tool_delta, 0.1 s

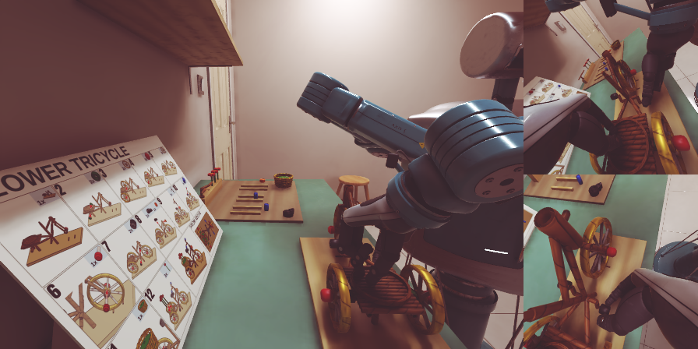R 212 273 389, -59 53 -60, 3 76 64, 10, tips 15 29 125, 16 65 126, 6 45 63. L 149 230 309, -1 100 1, 49 1 -87, 0, tips 15 -37 124, 16 -56 125, 6 -44 74. Base. Camera 1121, 0 25 97, 100 1 0

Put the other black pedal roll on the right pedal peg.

R500500502500500500502t500498500i500502500m500498506 L499502517499501500504t499504501i499494502m500500499 B500500500
